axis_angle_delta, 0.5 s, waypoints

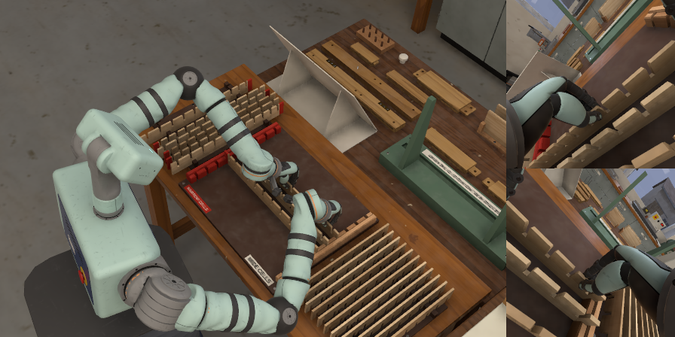R 597 -87 49, 0 0 -100, 98 18 0, 2, tips 12 30 105, 17 44 106, 4 45 105. L 566 80 48, 8 0 -100, -97 -22 -8, 2, tips 13 -31 104, 18 -45 105, 4 -46 105. Base. Camera -51 -904 1585, 28 55 -78, 89 -46 0

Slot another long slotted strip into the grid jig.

right position: 0.0 0.0 -0.3; thumb: 0.0 -0.1 0.0; index: -0.1 0.1 0.0; middle: 0.0 0.0 -0.1
left position: 0.0 0.1 -0.3; rotation: -0.56 -0.81 0.16 0.1; gripper: 0.3; thumb: 0.0 0.1 0.0; index: 0.0 -0.1 0.0; middle: 0.0 -0.2 0.0
base: 0.0 0.0 0.0
